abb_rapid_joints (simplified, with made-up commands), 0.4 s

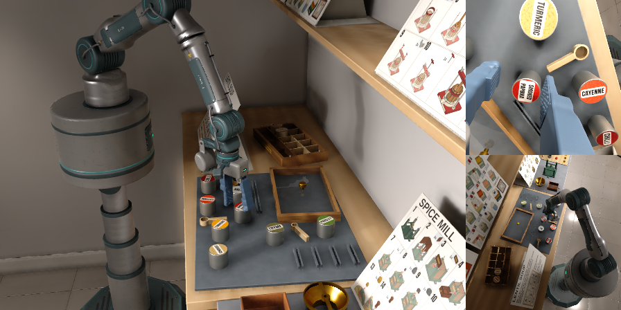R joints 47 57 96 1 28 -92, 418 -419 83, 0 1 -100, -69 72 1, 62. Torso joints 410. Base. Camera 323 -1680 847, 8 90 -43, 99 -10 -4
MoveAbsJ [47.4,56.6,95.8,1.0,27.9,-92.3], v10, fine, tool0;
g_MoveTo 61.6;
Set_torso [410.4];
Set_base [0.0,0.0,0.0];

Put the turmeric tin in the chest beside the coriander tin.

MoveAbsJ [55.9,57.7,93.4,0.3,29.0,-112.2], v300, fine, tool0;
